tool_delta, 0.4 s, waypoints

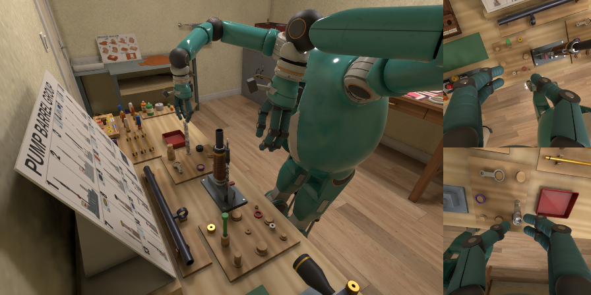R -158 423 896, -1 100 0, -62 0 78, 21, tips 0 -20 146, 12 18 147, -12 19 147. L 97 284 482, -25 97 -4, -15 0 99, 45, tips 0 32 146, 12 -30 147, -12 -30 146. Base. Camera 617, -1 54 84, 100 1 0

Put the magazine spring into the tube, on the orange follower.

R500500516499499500501t500500500i500500500m500500500 L500500500500500500501t500500500i500500500m500500500 B500500500
